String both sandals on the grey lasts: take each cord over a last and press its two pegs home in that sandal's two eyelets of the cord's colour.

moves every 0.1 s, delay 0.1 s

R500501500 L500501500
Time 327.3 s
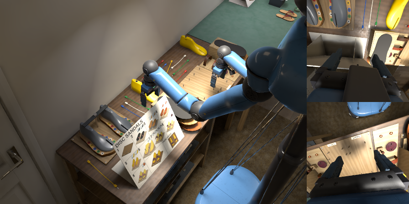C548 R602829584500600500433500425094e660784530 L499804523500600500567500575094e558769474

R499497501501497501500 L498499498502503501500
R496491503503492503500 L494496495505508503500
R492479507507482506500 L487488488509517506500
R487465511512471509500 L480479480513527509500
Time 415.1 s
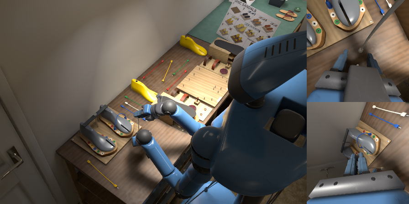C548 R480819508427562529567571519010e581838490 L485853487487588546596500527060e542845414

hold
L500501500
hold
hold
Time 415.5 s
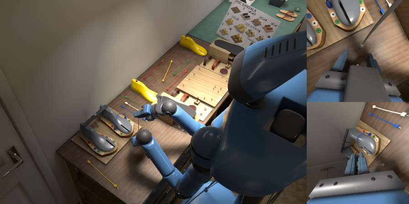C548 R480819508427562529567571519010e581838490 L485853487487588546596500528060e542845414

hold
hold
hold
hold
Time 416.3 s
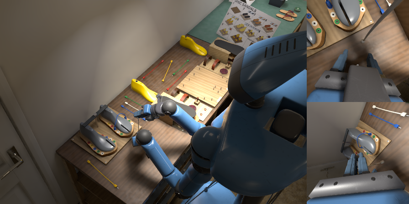C548 R480819508427562529567571519010e581838490 L485853487487588546596500527060e542845414

hold
hold
hold
hold
L499502511499512501480
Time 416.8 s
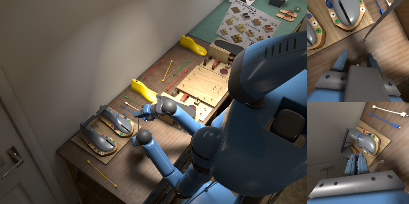C548 R480819508427562529567571519010e581838490 L485853487487588546596500527060e542845414

L497502521499522503468
L496502523499520503500
L498502519499513501500
L500501511500506500500
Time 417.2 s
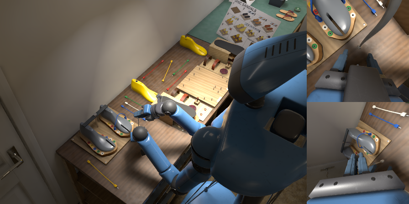C548 R480819508427562529567571519010e581838490 L483853494495588547600503505060e536843420

L501500504
hold
hold
hold
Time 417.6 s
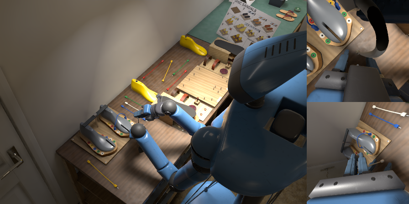C548 R480819508427562529567571519010e581838490 L483853497497588547600503499047e535842422

hold
hold
L500501500
hold
hold
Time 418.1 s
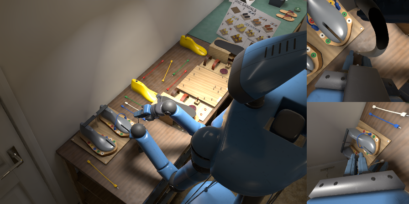C548 R480819508427562529567571519010e581838490 L483853497497588547600503499028e535842422

L500501501
L500501502500500500472
hold
hold
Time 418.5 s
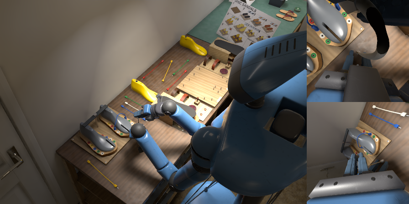C548 R480819508427562529567571519010e581838490 L483853497497588547600503499028e535842422

L500501500
hold
hold
hold
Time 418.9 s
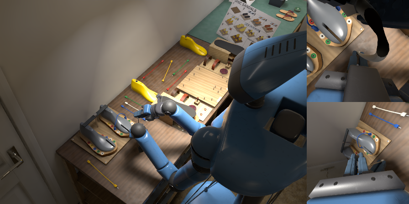C548 R480819508427562529567571519010e581838490 L483853497497588547600503499011e535842422

hold
R499505503495501498500 L493498500500503501500
R497510508488503495500 L485494501500506501500
R495517516477507491500 L473488502500511501500
R493523523468510486500 L462483503500516502500
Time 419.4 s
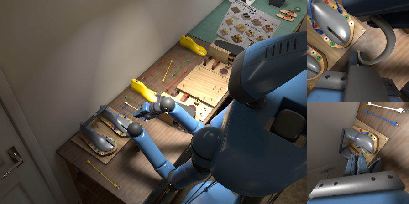C548 R479821510431569522572569507010e579837492 L479851498500588547600504493011e532841424

R493528526463512481500 L456483505501519502500
R494530527461513478500 L455485507501520501500
R496531525462513478500 L459491509500520500500
R497532521464513480500 L465498511499519498500
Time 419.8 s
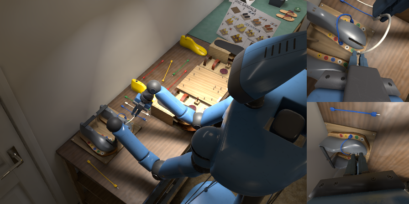C548 R476832520453588493584542466010e566827505 L462844500510588547594506468011e513831432

R497534513470512484500 L476509511498515497500
R496534505478509488500 L487518511496509497500
R496526499489505494500 L497518509497504498500
R497515496 L502513506
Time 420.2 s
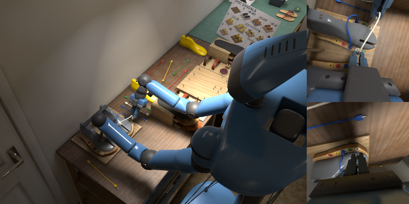C548 R474848527472586457581496441010e560818517 L450848505525589539584500446011e500819439

R498508495 L503508502
R499504496 L503504501
R499502498501500500500
hold
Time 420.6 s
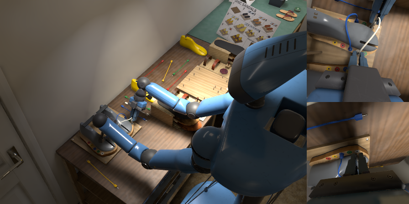C548 R473850525472586457580496440010e560818517 L451851506525589539584500446011e501818440

hold
L500501500
R501501500
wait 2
R500502500499500501500 L501502500
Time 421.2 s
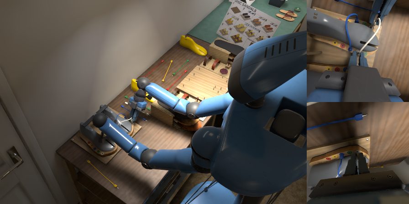C548 R473851525472586458580497440010e560819517 L451851506525589539584500446011e501818440

R501503500498500502500 L501503500500500499500
R501505500 L501504500
R501506500 L500505500
R501507499 L500507500
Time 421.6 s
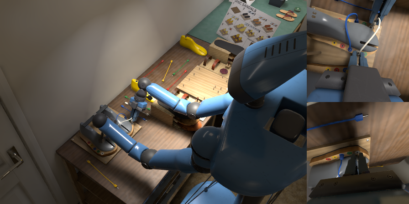C548 R473852525471585456580497440010e561819517 L451852506526588539584499446011e501818440

R500506499 L500506500
R500505500 L500504500
L500504500
hold
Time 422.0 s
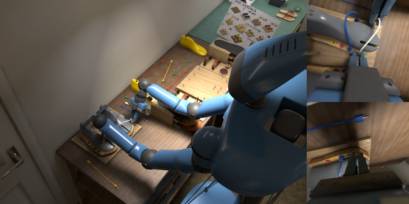C548 R473853525470585456580497440010e561820517 L451853506526588539584499446011e501819439

hold
R500510499502499498500 L500510500
R500516499503500496500 L501517500498500500500
R500517499502500496500 L501518500
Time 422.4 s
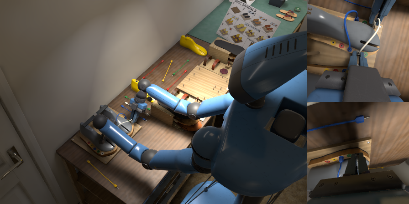C548 R473854525471586457581498441010e561819517 L451854506526588539584499446011e501819439

R500519499501500496500 L501519500497500500500
R500518500 L500519500
R501515500 L500515500
hold
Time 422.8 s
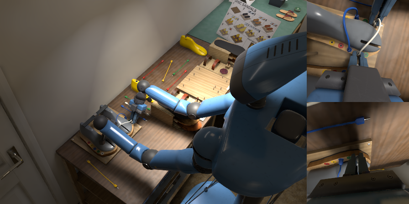C548 R473856525472586458580497441010e560819517 L452856506525589539584499446011e501819440

R501513500 L500513500
R501506500500500498500 L500506500498500500500
R501500500500500499500 L500500500499500500500
R501498500 L500498500500500500500
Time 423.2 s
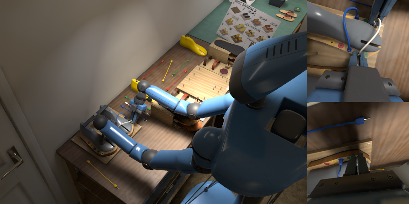C548 R473856525472586458580497440010e560819516 L452856506526589539584499446011e501819439

hold
hold
R501498500500500501510 L500498500500499500510
R501498500500500501505 L500498500501499500505
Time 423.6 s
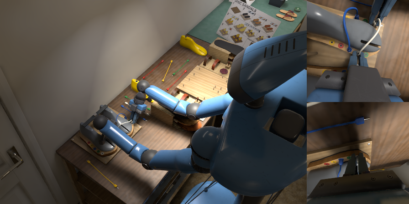C548 R473856525473587458580497440010e561820516 L452856506526589538584499446011e501819439

hold
hold
L501501499500500500500
hold
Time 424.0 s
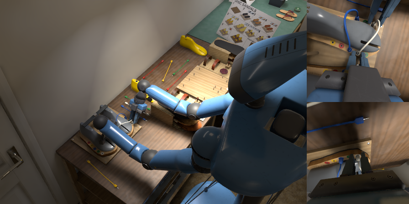C548 R473855525472587459580498440016e561820516 L452855507525588539585499447016e501819439

hold
hold
hold
hold
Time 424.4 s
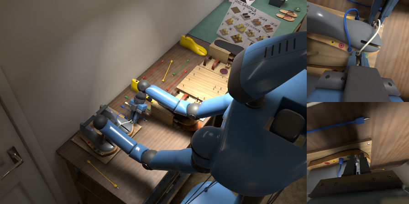C548 R473855525472587458580497440015e561820516 L452855506525588539585499447016e501819439

R503494504499500500500 L497494496
R506485508501500500500 L494486492
R511475511515499499500 L493477487502501505500
R516468510529498500500 L493472482504502510500
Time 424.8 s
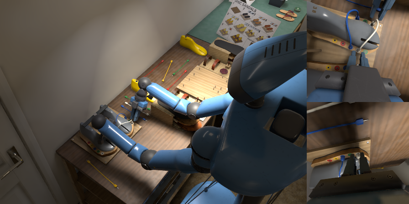C548 R475850528472588461580499440015e561819517 L450851504525589539584500446016e500819439

R519465508537501504500 L495472481505502513500
R522467506540505508517 L497474483505502516517
R529464511537506509500 L500474482505502522500
R537457519531505508528 L503471479505502528528
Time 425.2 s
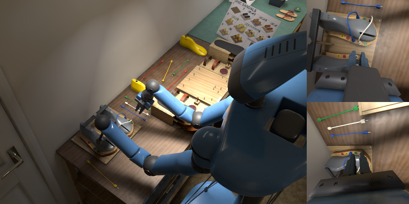C548 R484835531464593513577537447015e565827506 L448838496505589545580523445016e503824434

R543458527524501509500 L507468477504502531500
R546464533518497509500 L509467475503501532500
R547472539515494510500 L511468474502500532500
R547479543514491511500 L512469474501499531500
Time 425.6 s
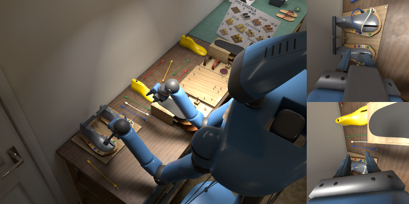C548 R502817544452577541569563464043e576834503 L451824485466579550559560446044e516834427

R543485540513492510500 L512473477500499528500
R536490533511494509500 L510478481500499522500
R524494523508496506500 L506486487499499514500
R513497513505498503500 L503493492499499508500
